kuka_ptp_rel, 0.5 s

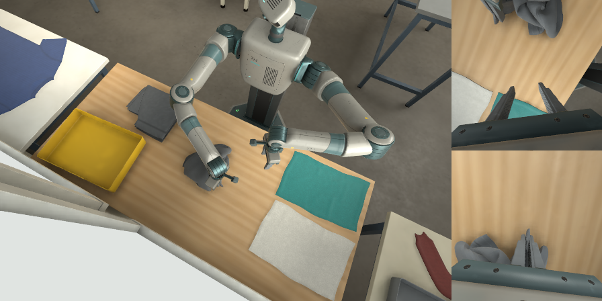R joints 95 3 -103 66 99 -81 -23, 688 52 837, 0 0 -100, 100 -8 0, 8. L joints 114 45 -106 121 105 -83 17, 505 212 950, 0 0 -100, -82 -57 0, 64. Torso joints 606. Base. Camera 939 215 1986, -34 -17 -92, -48 88 1

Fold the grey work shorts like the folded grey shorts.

R: PTP_REL {A1 3.00, A2 4.59, A3 -0.51, A4 -1.65, A5 2.67, A6 -1.88, A7 8.99}
R: GRIP(5.3)
L: PTP_REL {A1 -3.62, A2 -9.27, A3 0.40, A4 -4.01, A5 -1.97, A6 2.85, A7 5.23}
